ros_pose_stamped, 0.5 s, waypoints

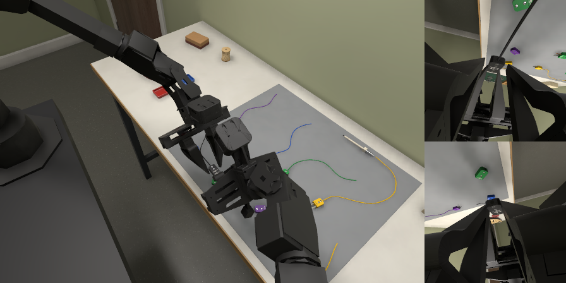R 413 99 99, -1 70 -71, -100 -1 1, 15. L 413 129 100, 1 -70 -71, 100 1 0, 28. Camera 243 -132 569, 34 52 -78, 83 -56 -1
right_pose: {position: {x: 0.4132, y: 0.0988, z: 0.0987}, orientation: {x: -0.655, y: 0.652, z: 0.274, w: 0.264}}
right_gripper: {position: 0.0153}
left_pose: {position: {x: 0.4130, y: 0.1294, z: 0.0996}, orientation: {x: 0.649, y: 0.659, z: -0.267, w: 0.270}}
left_gripper: {position: 0.0278}

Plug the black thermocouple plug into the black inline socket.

right_pose: {position: {x: 0.4167, y: 0.0989, z: 0.0974}, orientation: {x: -0.645, y: 0.661, z: 0.272, w: 0.269}}
right_gripper: {position: 0.0057}
left_pose: {position: {x: 0.4095, y: 0.1470, z: 0.1135}, orientation: {x: 0.651, y: 0.659, z: -0.265, w: 0.268}}
